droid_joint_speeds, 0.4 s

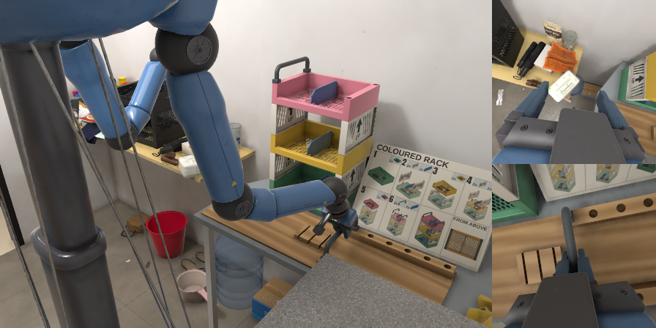R joints 19 8 76 11 -58 -24, 562 -345 876, 47 1 -88, 2 -100 0, 17. L joints 19 15 117 7 -93 -8, 592 361 1172, 64 9 -77, 14 -99 0, 94. Torso joints 832. Base. Camera -412 -775 1624, 68 58 -45, 65 -76 0

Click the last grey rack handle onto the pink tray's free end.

[0.00, -0.03, 0.53, -0.04, -0.49, 0.10, 1.00, 0.00, 0.00, 0.00, 0.00, 0.00, 0.00, 0.00, 0.000, 0.000, 0.000, 0.000]
